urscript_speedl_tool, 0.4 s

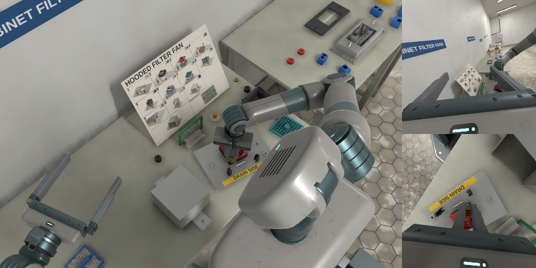R 101 1220 651, 0 100 0, -97 0 23, 17. L -266 794 389, 38 7 92, 92 9 -39, 128. Camera 1273, -1 85 53, 100 1 0

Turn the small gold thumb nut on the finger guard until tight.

speedl(in_tool([0.000, 0.000, -0.002, 0.00, 0.00, 2.09]), a=5) # right
rq_move(228) # right
speedl(in_tool([0.000, 0.000, 0.000, 0.00, 0.00, 0.00]), a=5) # left
rq_move(0) # left
